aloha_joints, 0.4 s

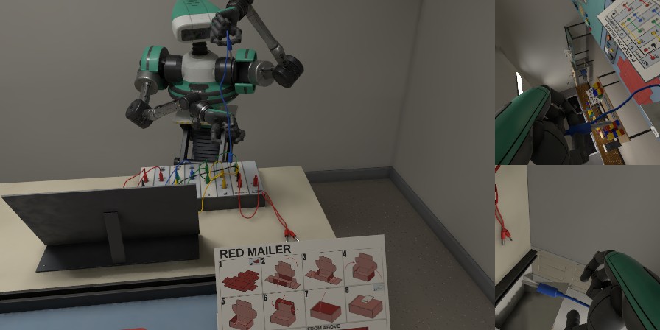R joints 70 -1 -53 77 51 -45 -73, 599 222 304, 85 32 -42, -35 94 0, 27, tips 16 18 106, 16 76 107, 7 44 74, -10 40 66, -22 39 60. L joints 109 39 -45 89 58 -86 -45, 582 226 625, 78 45 -44, -50 87 0, 2, tips 17 -34 106, 19 -57 107, 6 -45 63, -10 -43 56, -22 -42 51. Torso joints 265. Base. Camera 1865 449 924, -87 -11 -48, -13 99 0
[1.901, 0.688, -0.786, 1.560, 1.009, -1.493, -0.777, 0.02, 0.017, -0.034, 0.106, 0.019, -0.057, 0.107, 0.006, -0.045, 0.063, -0.010, -0.043, 0.056, -0.022, -0.042, 0.051, 1.222, -0.025, -0.934, 1.350, 0.894, -0.792, -1.270, 0.28, 0.016, 0.018, 0.106, 0.016, 0.076, 0.107, 0.007, 0.044, 0.074, -0.010, 0.040, 0.066, -0.022, 0.039, 0.060, 0.265, 0.000, 0.000, 0.000]

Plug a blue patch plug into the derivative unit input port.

[1.903, 0.688, -0.785, 1.559, 1.009, -1.494, -0.778, 0.00, 0.017, -0.042, 0.102, 0.020, -0.048, 0.103, 0.006, -0.044, 0.063, -0.010, -0.044, 0.056, -0.022, -0.041, 0.051, 1.279, -0.024, -1.046, 1.239, 0.973, -0.722, -1.288, 0.21, 0.017, 0.023, 0.106, 0.017, 0.070, 0.106, 0.007, 0.044, 0.073, -0.010, 0.040, 0.065, -0.021, 0.040, 0.059, 0.264, 0.000, 0.000, 0.000]
